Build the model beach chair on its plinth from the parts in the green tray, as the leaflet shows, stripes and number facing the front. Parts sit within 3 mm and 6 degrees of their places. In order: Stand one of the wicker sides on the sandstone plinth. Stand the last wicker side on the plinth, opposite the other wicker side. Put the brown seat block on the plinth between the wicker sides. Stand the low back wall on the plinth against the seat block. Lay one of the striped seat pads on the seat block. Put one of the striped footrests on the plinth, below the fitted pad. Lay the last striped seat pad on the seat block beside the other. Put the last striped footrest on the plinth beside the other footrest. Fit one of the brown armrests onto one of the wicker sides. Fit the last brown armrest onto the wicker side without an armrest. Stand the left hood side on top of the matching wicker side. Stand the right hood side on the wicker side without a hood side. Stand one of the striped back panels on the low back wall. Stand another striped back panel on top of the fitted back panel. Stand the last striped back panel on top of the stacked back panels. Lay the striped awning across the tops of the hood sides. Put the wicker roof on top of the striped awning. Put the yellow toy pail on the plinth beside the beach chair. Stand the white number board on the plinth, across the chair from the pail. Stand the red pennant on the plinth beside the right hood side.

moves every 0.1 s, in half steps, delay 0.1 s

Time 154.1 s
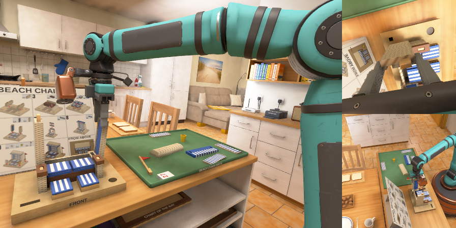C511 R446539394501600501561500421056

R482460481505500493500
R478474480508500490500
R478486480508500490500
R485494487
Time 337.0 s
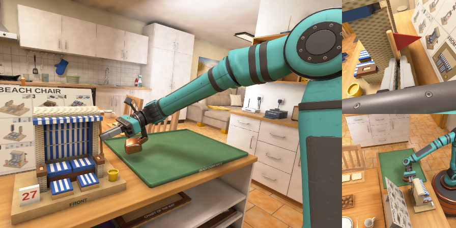C511 R444553401425536445441499580007

R502492500
hold
hold
hold
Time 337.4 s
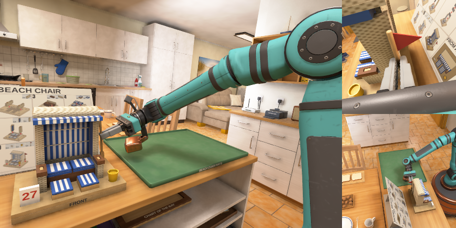C511 R444552401425536445441499580007

hold
R502500498498500502500
R502504498497500505500
R502508500
R502510500
R502510500
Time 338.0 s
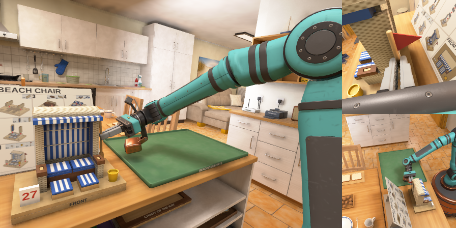C511 R444553401424534444441499580007

R502512498
R504512497
R504516497
R502520498
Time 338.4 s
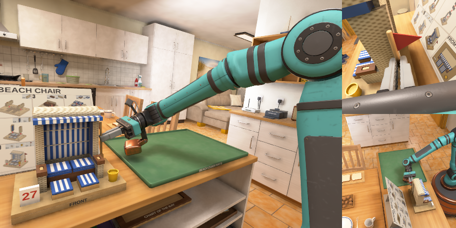C511 R444554401424533444441498580007

hold
R500498500500500500500
R500496498502500498500
hold
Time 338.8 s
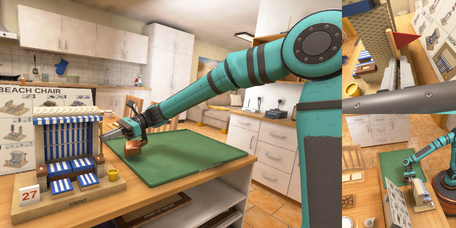C511 R444555401423531444441498580007

R502496498
hold
hold
R502492498500500498500
R502488498
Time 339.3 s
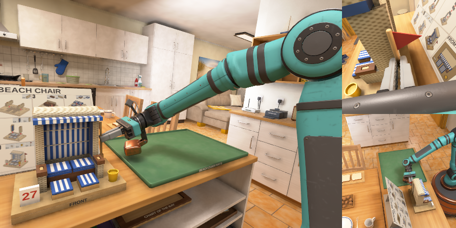C511 R444555401424533444441498580007

R502484498
hold
R502488500
hold
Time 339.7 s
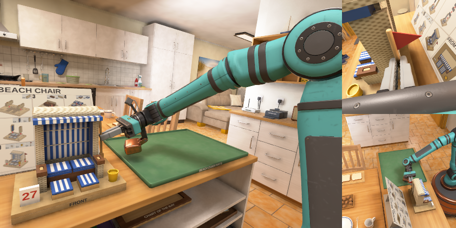C511 R444553401424534444441499580007

hold
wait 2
R502498498
R502502500
R502506500498500502500
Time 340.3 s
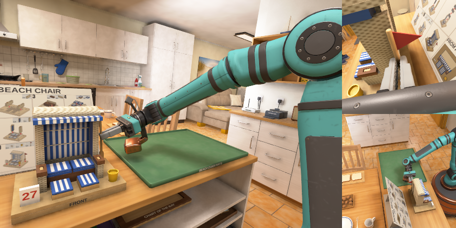C511 R444553401424533444441499580007

R502510500
R502512500
R502512500
R504512499
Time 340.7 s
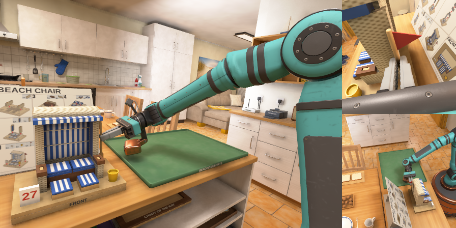C511 R444554401424532444441499580007

R504514497
R502518498
R502520498
hold
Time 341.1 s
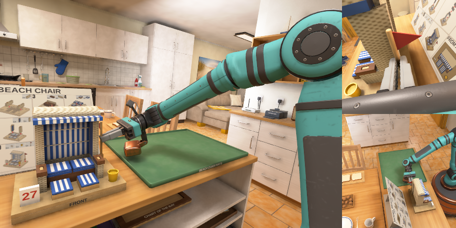C511 R444555401423530444441498580007

R500498500502500498500
hold
R500494498
hold
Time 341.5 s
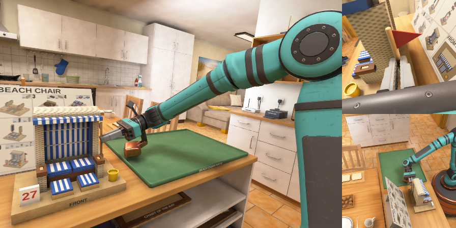C511 R444555401423531444441499580007

hold
hold
R504492497500500498500
R504488497
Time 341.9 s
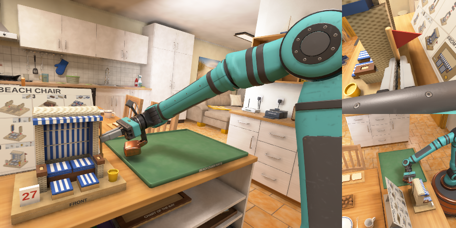C511 R444555401423532444441498580007

R504486497
R502486498
hold
R502492498
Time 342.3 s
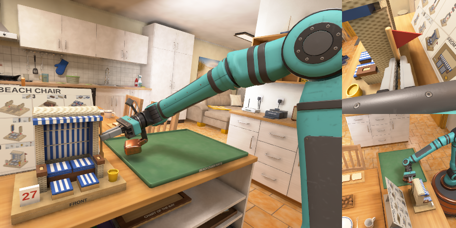C511 R444553401424532444441499580007

hold
hold
hold
R504484499502500500500
R504474499504498501500
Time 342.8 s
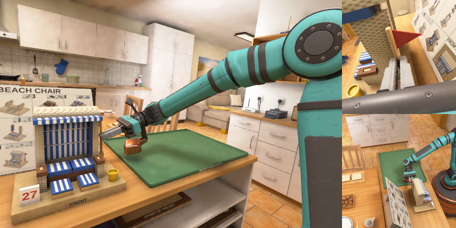C511 R444553401424532444441499580007

R508470500518492507500
R513474502533486512500
R519482505552476519500
R523490506568466526500
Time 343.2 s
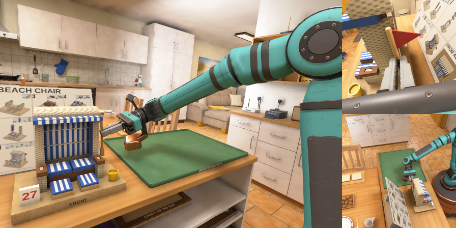C511 R445549401425536444437488577007

R528496507579456530500
R530500507584448533500
R534504506586442533500
R534506508586438533500
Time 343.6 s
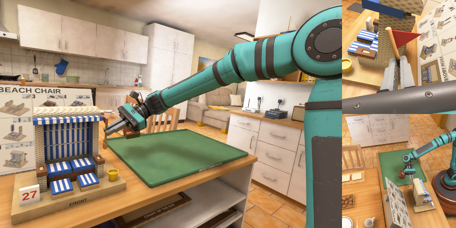C511 R449549402432548445427449546007

R534506508584434533500
R534508508579432532500
R534510508575428531500
R534510510573424531500
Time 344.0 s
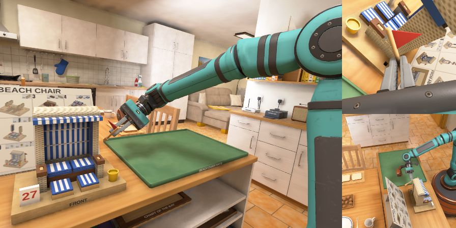C511 R454551404442561447432427490007

R536512509571420529500
R536512509567416530500
R536512509562414527500
R534514510558410528500
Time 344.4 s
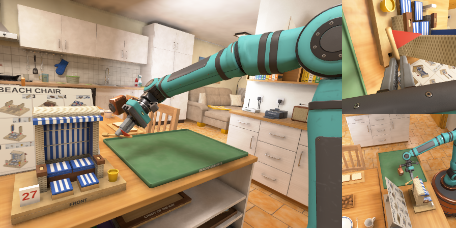C511 R460553405454573450462432437007

R534516510556408526500
R536516509552406525500
R536516509547404524500
R536516509543402522500
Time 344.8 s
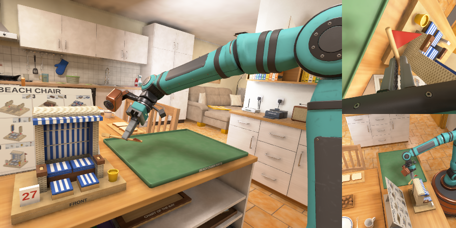C511 R465556407467582454511455412007

R536518509539398521500
R536520509536396520500
R536522509530396519500
R536524509527396515500
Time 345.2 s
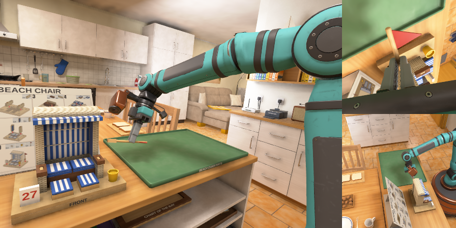C511 R471559409482589458563478426007

R537526511521394514500
R536528509519392513500
R534532510512392512500
R534534510510394510500
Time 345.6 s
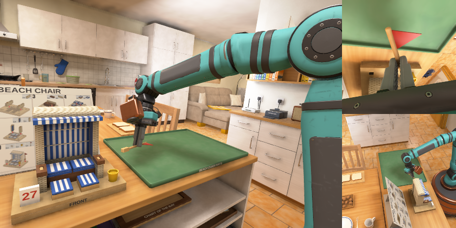C511 R476564411497593464596492473007

R532540510505402507500
R530544509501412506500
R523550506498430502500
R517554503498450502500
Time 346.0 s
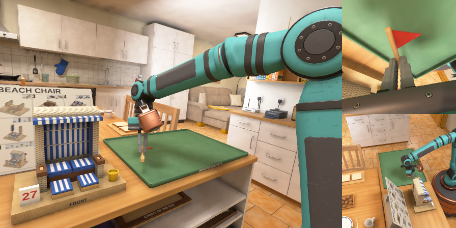C511 R481571413511594469596497526007

R511550502500472500500
R506540499
R504524499
hold
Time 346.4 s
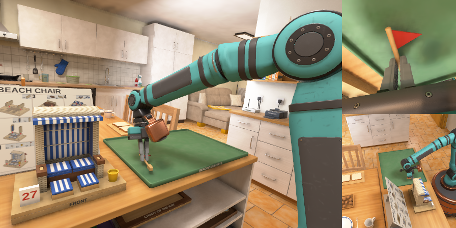C511 R482579413516594470591498542007

hold
hold
hold
R502498500500500502510
R502496500500498502506
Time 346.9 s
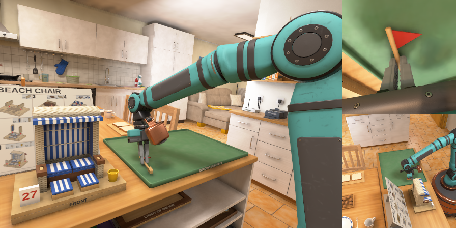C511 R483580413516594471591497542007

hold
R502496498500500500500
R502490498
R502480498
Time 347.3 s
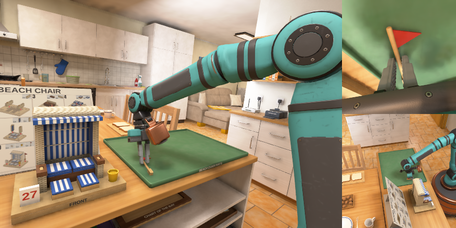C511 R483580413516594471590498543013

R502462500
R502446500496500499500
R500442502491500498500
R497452507483502495500
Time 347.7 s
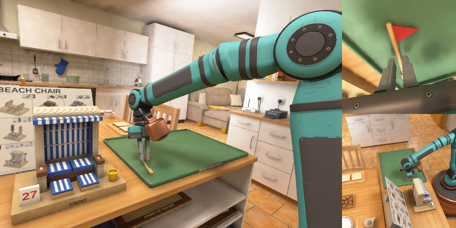C511 R483574413516594470591498542013

R498474509478502494505
R497494507481502495500
R501506504
R502506500494500499500
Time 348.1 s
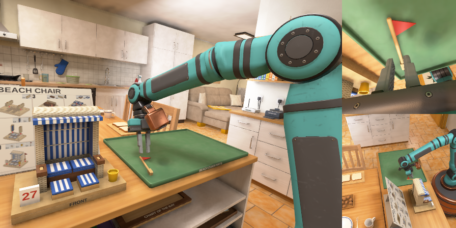C511 R482570415519590460591500542018

hold
hold
hold
hold
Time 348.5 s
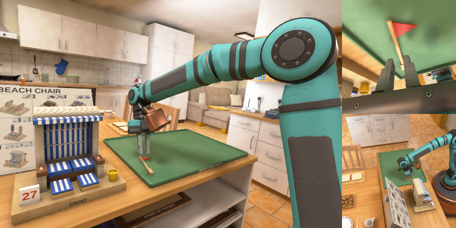C511 R482571414519589459591500542018

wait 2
R502506500
R504518497
R504534497
R504542497
R502538498
